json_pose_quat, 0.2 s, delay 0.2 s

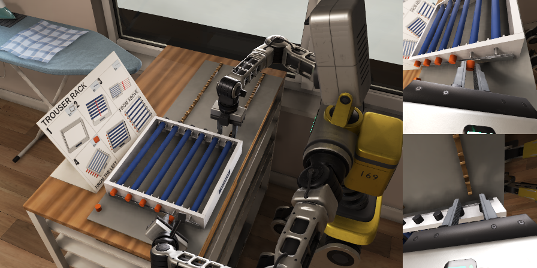R 399 -70 57, 0 0 -100, -100 0 0, 41. L 427 340 56, 35 -78 -51, -81 2 -58, 17. Base. Camera 67 906 1063, 29 -65 -70, -92 -39 -2
{"right": {"position": [0.399, -0.070, 0.057], "rotation": [0.001, -0.706, 0.709, 0.000], "gripper": 0.041}, "left": {"position": [0.427, 0.340, 0.056], "rotation": [0.098, 0.507, -0.707, 0.483], "gripper": 0.017}, "base": [0.000, 0.000, 0.000]}

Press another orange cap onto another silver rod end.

{"right": {"rotation": [0.002, -0.706, 0.708, 0.000], "gripper": 0.042}, "left": {"position": [0.427, 0.337, 0.056], "rotation": [0.105, 0.511, -0.701, 0.487], "gripper": 0.000}}
